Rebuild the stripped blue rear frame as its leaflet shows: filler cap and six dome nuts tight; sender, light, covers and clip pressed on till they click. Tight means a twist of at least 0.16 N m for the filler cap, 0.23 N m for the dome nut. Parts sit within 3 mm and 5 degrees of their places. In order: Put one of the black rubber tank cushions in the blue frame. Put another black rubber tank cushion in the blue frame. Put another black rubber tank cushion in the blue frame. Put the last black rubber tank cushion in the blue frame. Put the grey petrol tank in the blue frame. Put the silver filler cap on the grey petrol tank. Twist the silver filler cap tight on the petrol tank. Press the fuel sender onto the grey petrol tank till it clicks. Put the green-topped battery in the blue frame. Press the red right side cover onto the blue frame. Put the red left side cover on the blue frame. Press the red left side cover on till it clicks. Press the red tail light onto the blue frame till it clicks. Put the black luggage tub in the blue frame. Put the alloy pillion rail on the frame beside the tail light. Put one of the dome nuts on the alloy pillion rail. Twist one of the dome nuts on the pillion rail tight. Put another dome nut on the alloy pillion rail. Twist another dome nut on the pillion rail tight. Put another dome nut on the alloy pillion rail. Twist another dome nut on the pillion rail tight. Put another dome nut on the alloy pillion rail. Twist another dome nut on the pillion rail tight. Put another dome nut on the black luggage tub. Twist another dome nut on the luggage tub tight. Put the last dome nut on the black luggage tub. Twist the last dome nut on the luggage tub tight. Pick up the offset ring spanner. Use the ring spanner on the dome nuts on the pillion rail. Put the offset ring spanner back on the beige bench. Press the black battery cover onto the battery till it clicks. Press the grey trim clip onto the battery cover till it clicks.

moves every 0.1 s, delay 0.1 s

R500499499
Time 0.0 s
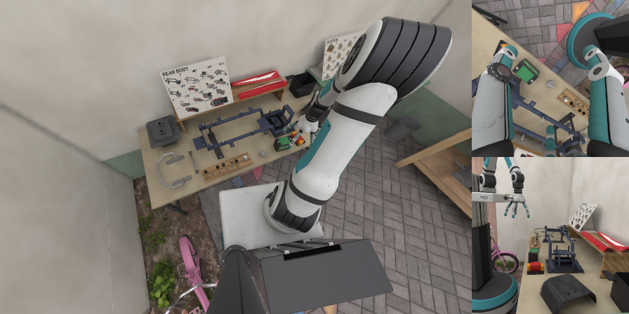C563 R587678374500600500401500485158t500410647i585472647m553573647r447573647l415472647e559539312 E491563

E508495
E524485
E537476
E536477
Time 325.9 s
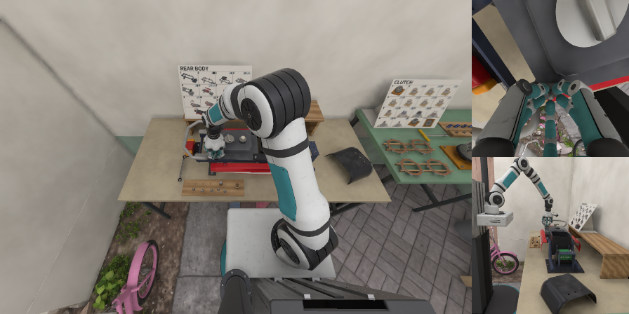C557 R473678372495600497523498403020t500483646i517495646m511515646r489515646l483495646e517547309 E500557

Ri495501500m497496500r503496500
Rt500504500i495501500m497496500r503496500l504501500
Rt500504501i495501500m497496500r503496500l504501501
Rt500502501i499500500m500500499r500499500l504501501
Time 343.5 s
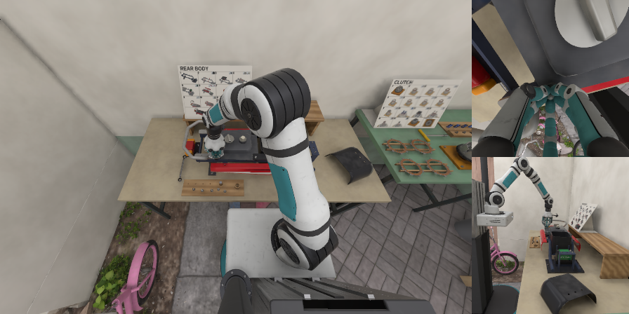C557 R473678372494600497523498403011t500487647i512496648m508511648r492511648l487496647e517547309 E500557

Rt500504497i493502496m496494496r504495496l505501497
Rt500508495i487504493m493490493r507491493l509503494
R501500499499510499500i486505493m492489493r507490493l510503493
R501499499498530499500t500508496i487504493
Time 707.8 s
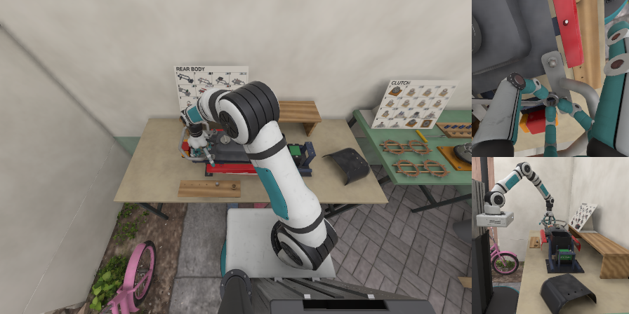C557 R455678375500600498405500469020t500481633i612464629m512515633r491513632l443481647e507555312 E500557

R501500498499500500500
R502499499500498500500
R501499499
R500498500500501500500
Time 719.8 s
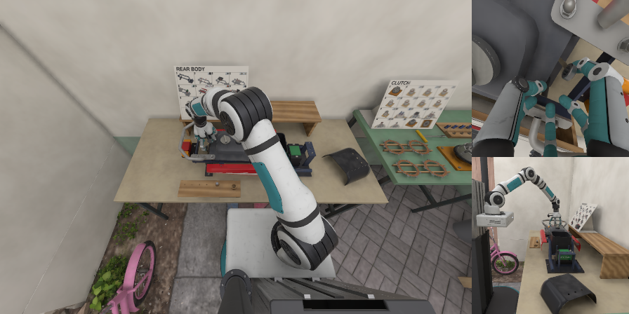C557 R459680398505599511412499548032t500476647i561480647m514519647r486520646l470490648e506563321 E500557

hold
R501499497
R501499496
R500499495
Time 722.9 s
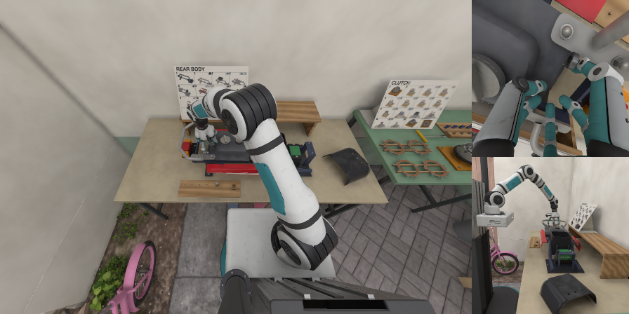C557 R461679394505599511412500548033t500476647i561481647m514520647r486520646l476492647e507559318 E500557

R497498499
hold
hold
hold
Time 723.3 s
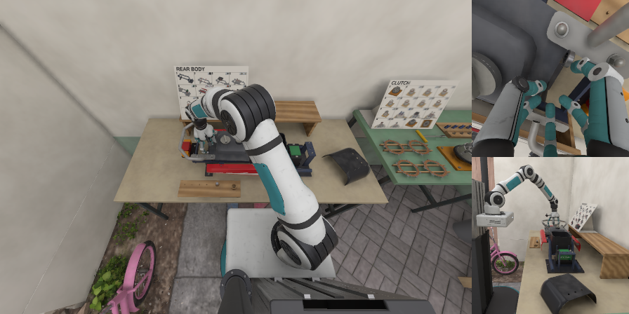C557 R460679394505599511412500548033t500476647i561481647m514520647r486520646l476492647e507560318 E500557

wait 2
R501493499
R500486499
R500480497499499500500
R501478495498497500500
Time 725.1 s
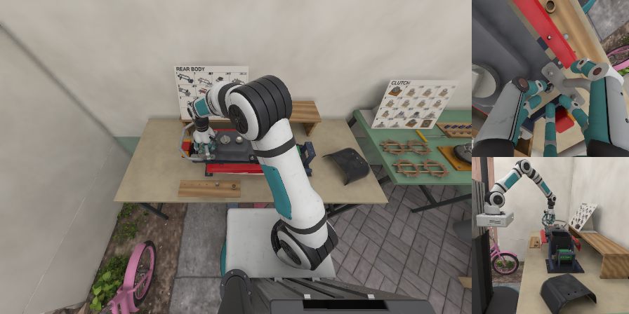C557 R462672376500600493400500508033t500476647i561481647m514520647r486520646l476492647e511551312 E500557

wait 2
Ri493502500
Ri496501501
Ri497501501
Ri497501501
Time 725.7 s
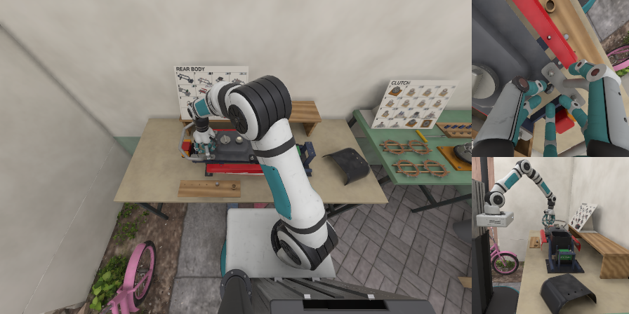C557 R462672376500600493400500508033t500476647i557482648m514520647r486520646l476492647e511552312 E500557

Ri496501501
Ri496501501
Ri496501501
Ri495501500
Ri495502500
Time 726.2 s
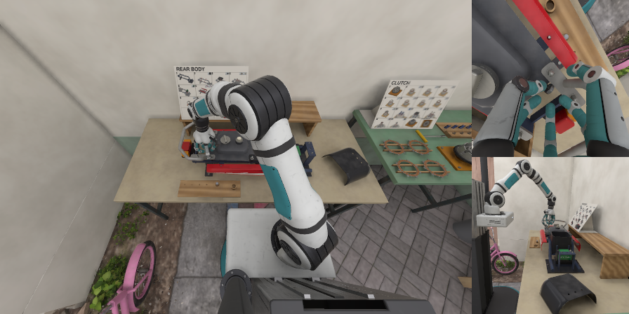C557 R462672376500600493400500508033t500476647i552483649m514520647r486520646l476492647e511552312 E500557

Ri495502500
Ri496502500
Ri496501500
Ri493502499
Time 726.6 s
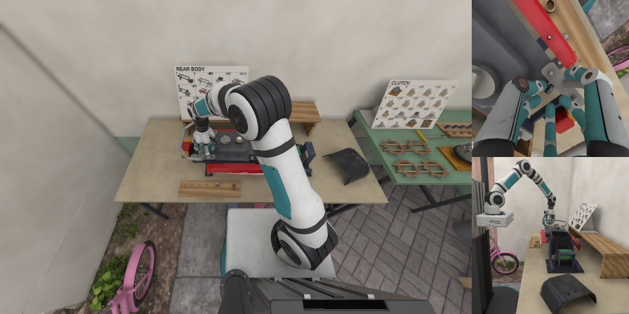C557 R462672376500600493400500508033t500476647i547485649m514520647r486520646l476492647e511552312 E500557

Ri496501500
Ri496501500
Ri497501501
Ri496501500
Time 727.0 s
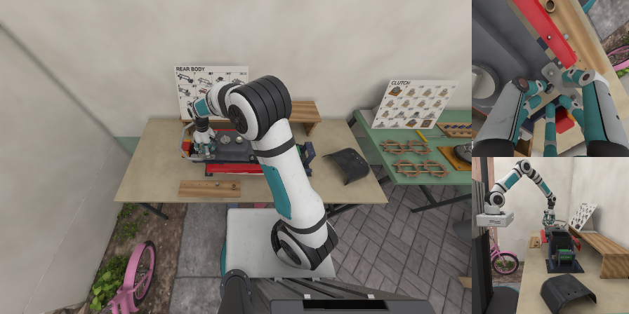C557 R462672376500600493400500508033t500476647i542486649m514520647r486520646l476492647e511552312 E500557

Ri496501500
Ri495502500
Ri495502500
Ri495502499
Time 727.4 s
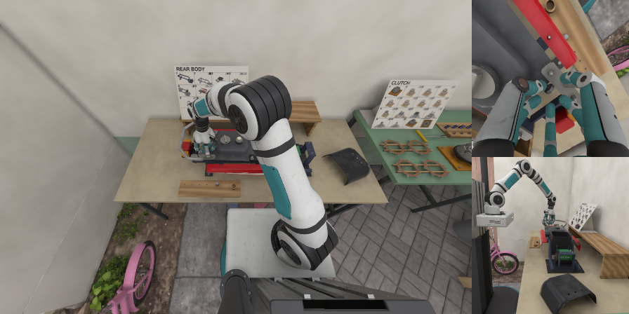C557 R462672376500600493400500508033t500476647i537488649m514520647r486520646l476492647e511552312 E500557

Ri495502499
Ri495501499
Ri495501499
Ri495501499
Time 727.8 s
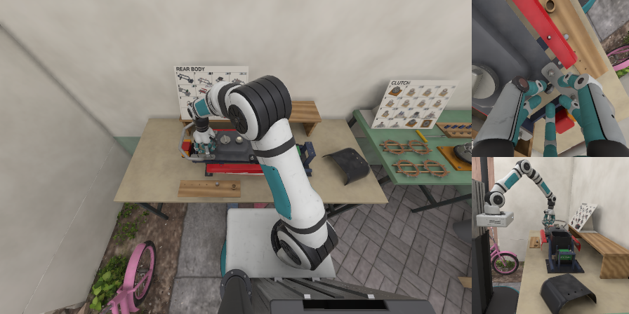C557 R462672376500600493400500508033t500476647i531490648m514520647r486520646l476492647e511552312 E500557

Ri496502499
Ri496502499
Ri496501499
hold
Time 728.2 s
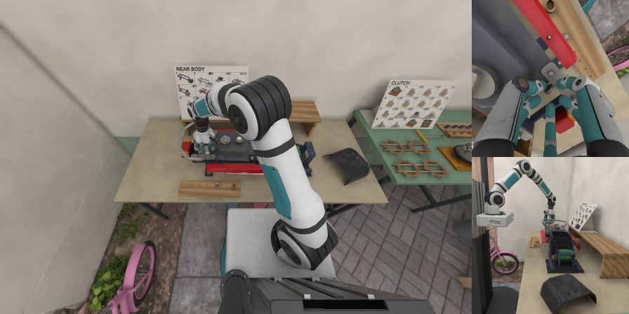C557 R462672376500600493400500508033t500476647i526492647m514520647r486520646l476492647e511552312 E500557

hold
hold
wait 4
R501503500
R500507500
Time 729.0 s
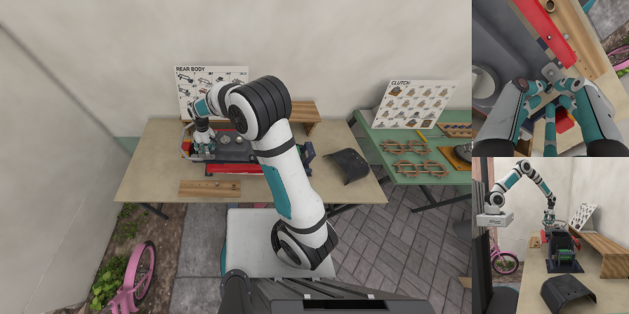C557 R462673376500600493400500508033t500476647i524492646m514520647r486520646l476492647e511552312 E500557

R500509499
R500509499
R501509499
R501508499
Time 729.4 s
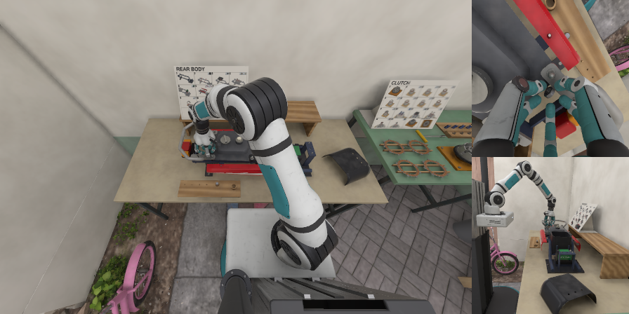C557 R462677376500600493400500508033t500476647i524492646m514520647r486520646l476492647e510554314 E500557

R502505499
R501503499
hold
hold
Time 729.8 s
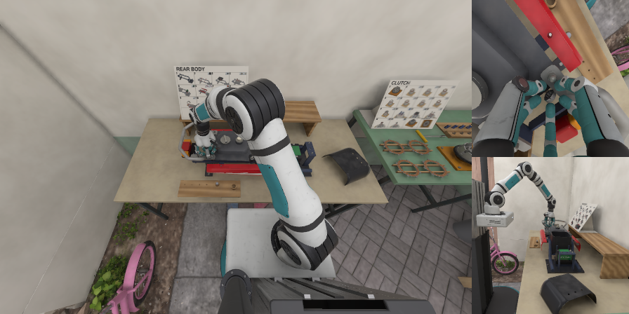C557 R461679376500600493400500508033t500476647i524492646m514519646r486520646l476492647e509555315 E500557

hold
hold
hold
Rt500505500i497501500m498497500r502497500l503501500
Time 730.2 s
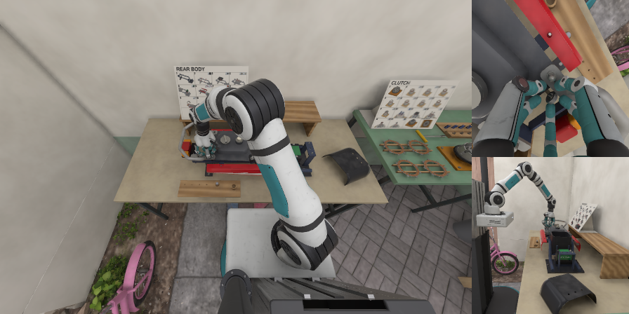C557 R461679376500600493400500508033t500476647i524492646m514520646r486520646l476492647e509555315 E500557

hold
Rt500505500i497501500l503501500
Rt500505500i497501500m498497500r502497500l503501500
Rt500505500i497501500m498497500r502497500l503501500
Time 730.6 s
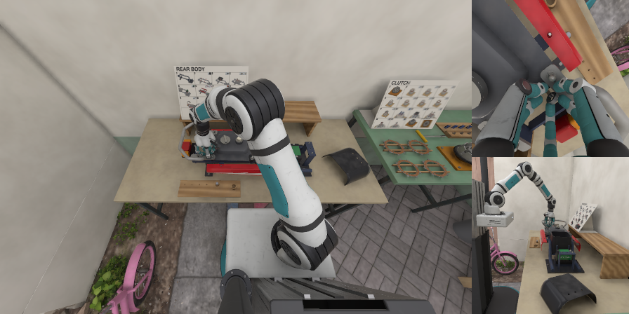C557 R461679376500600493400500508025t500481647i521493646m512517646r487518647l479493647e509555315 E500557

Rt500505500i497501500m498497500r502497500l503501500
Rt500505500i497501500m498497500r502497500l503501500
Rt500505500i497501500m498497500r502497500l503501500
Rt500505500i497501500m498497500r502497500l503501500
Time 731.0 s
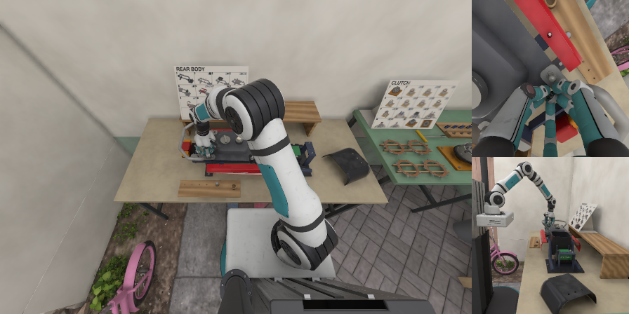C557 R461679376500600493400500508016t500487647i518494647m510514647r489515647l482494647e509555315 E500557

Rt500504499i497501500m498497500r502497500l503501500
Ri497502500m498497500r502497500l503501500
Ri497502500m498497500r502497500l503501500
Ri497502500m498497500r502497500l503502500
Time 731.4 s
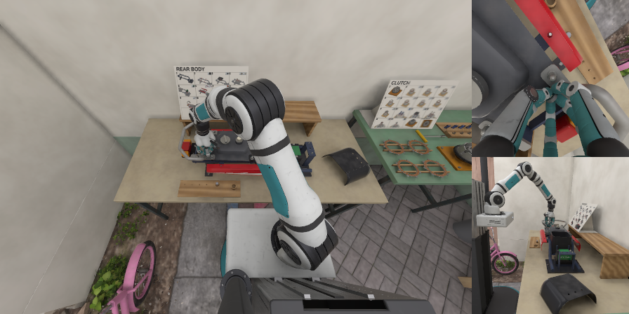C557 R461679377500600493400500508009t500492646i516494648m508512647r491513648l485495648e509555315 E500557

hold
Ri497501500m498497500r501497500l503502500
Ri497501500r501497499l504502499
Ri496502499m498496499r501496499l505502498
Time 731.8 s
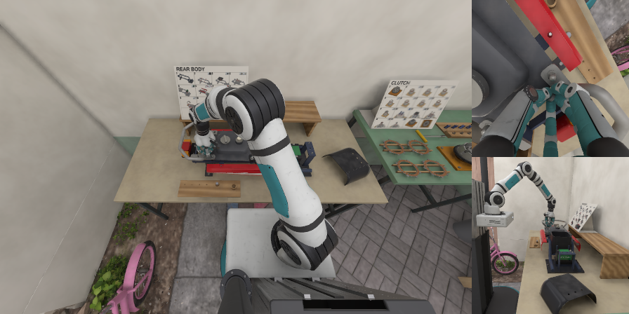C557 R462679377500600493400500508009t500490647i515495649m507511648r492513649l486495649e509555315 E500557

Ri495502498m497495498r502495498l506503497
Rr502495498l505502498
Rt500501500m498498499r503496498l503500499
hold
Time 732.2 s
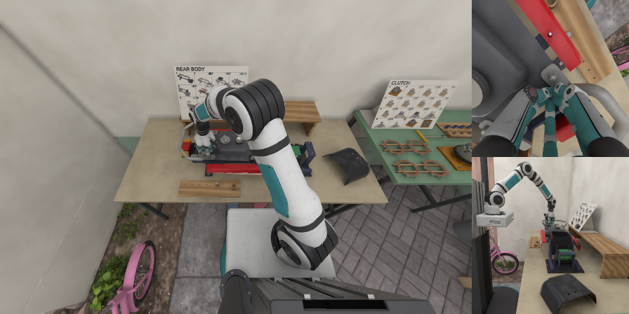C557 R461679377500600493400500508005t500491647i512496648m506508647r492510648l488497648e509555315 E500557

hold
hold
hold
hold
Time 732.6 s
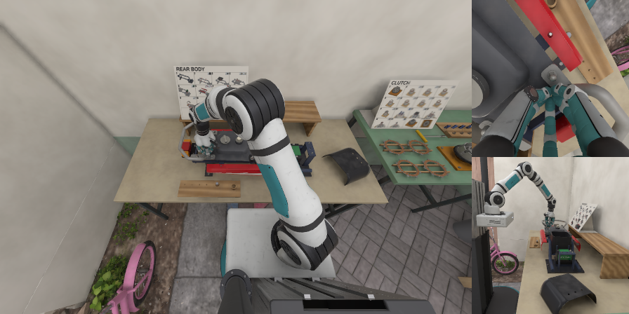C557 R461679377500600493400500508004t500491647i512496648m506508648r493508648l487496648e509555315 E500557

hold
hold
hold
hold
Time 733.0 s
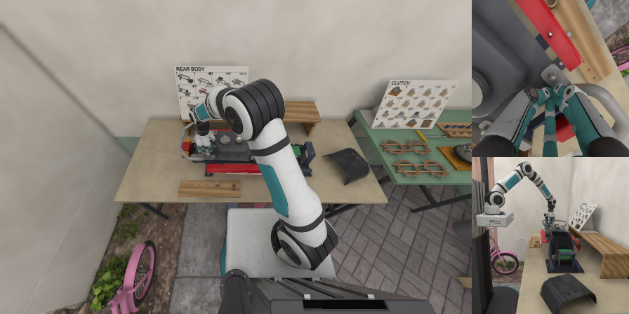C557 R461679377500600493400500508004t500491647i512496647m506508648r493508648l488496648e509555315 E500557

hold
hold
hold
hold
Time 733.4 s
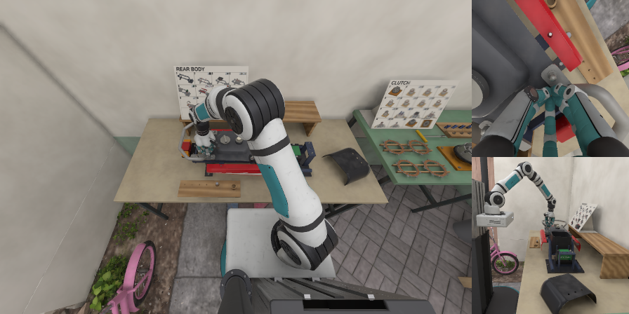C557 R461679377500600493400500508004t500491647i512496647m506508648r493508648l488496648e509555315 E500557

hold
hold
hold
hold
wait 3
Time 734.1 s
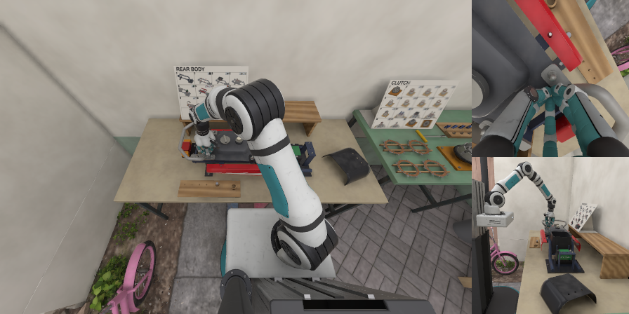C557 R461679377500600493400500508005t500491647i512496648m506509648r493509648l487496648e509555315 E500557

hold
hold
hold
hold
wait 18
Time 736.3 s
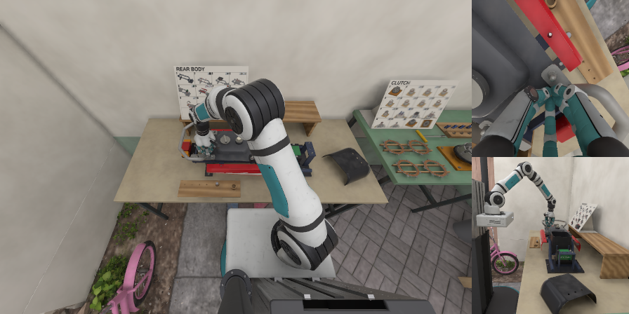C557 R461679377500600493400500508004t500491647i512496648m506508648r493508648l488496648e509555315 E500557

hold
hold
hold
hold
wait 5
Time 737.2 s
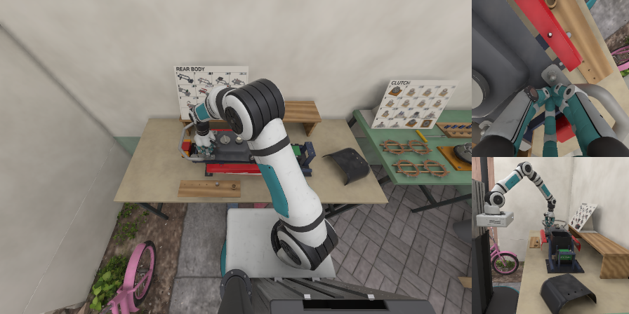C557 R461679377500600493400500508004t500491647i512496647m506508648r493508648l488496648e509555315 E500557

hold
hold
hold
hold
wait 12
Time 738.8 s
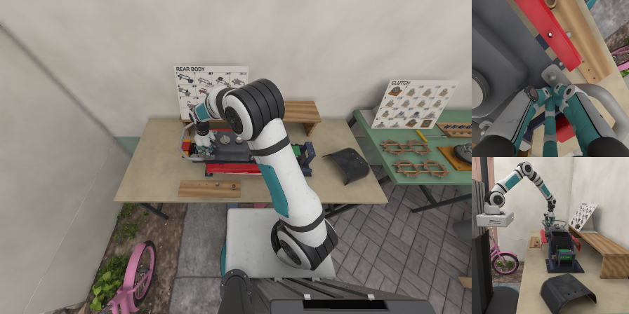C557 R461679377500600493400500508004t500491647i512496648m506508648r493508648l488496648e509555315 E500557

hold
hold
hold
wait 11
Rt500496500i503499500m502503500r498503500l497499500
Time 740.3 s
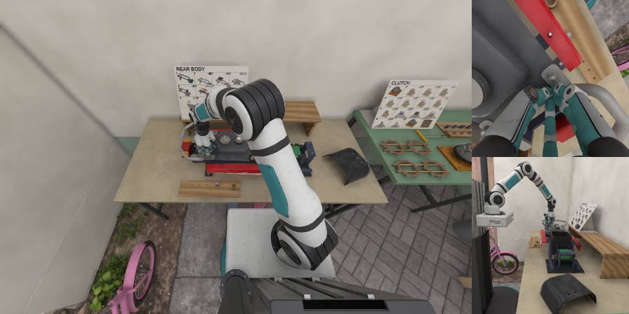C557 R461679377500600493400500508004t500491647i512496648m506509648r493509648l487496648e509555315 E500557

hold
Rt500496500i503499500m502503500r498503500l497499500
Rt500495500i503499500m503502500r499503500l497499500
Rt500495500i503499500r499503500l497499500
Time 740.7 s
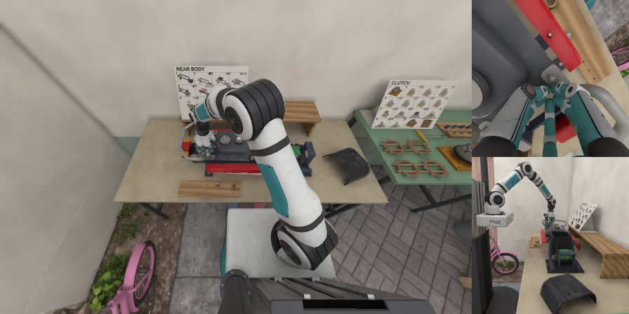C557 R461679376500600493400500508011t500486647i514496647m506511647r490511648l484495648e509555315 E500557

Rt500495500i503499500r499503500l497499500
Rt500495499i503499500m503502500r498503500l497499500
Rt500495499i503499500m502503500r498503500l497499500
Rt500495499i503499500m501503500r498503500l497499500
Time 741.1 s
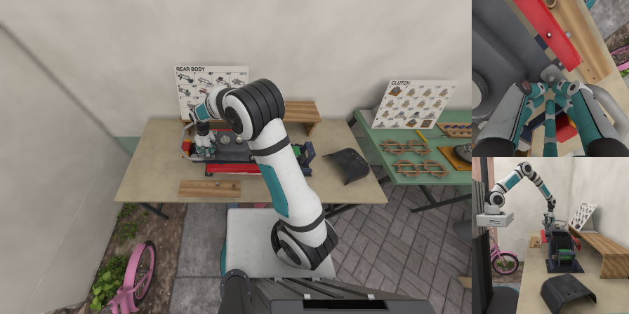C557 R461679376500600493400500508020t500480647i518494647m510512647r489515648l481494648e509555315 E500557

Rt500495499i503499500m501503500r498503500l497499500
Rt500494500i503499500m501503500r498503500l497499500
Rt500493501i503499500m502503500r498503500l497499500
Ri503499500m502503500r498503500l497499500
